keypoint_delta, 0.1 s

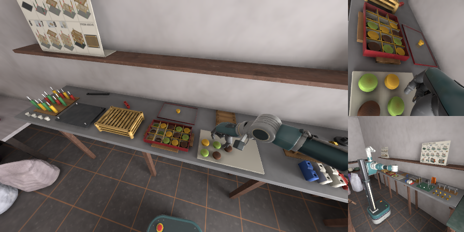R 215 491 306, 0 100 -1, -61 1 79, 27, tips 15 18 124, 15 76 125, 7 44 74, -10 41 66, -21 39 60. Base. Head 9 46. Camera 542, 0 72 70, 100 0 0

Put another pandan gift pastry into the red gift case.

R499500500504500497498500504t500500500m500500499r500500500l499500499 B500500500
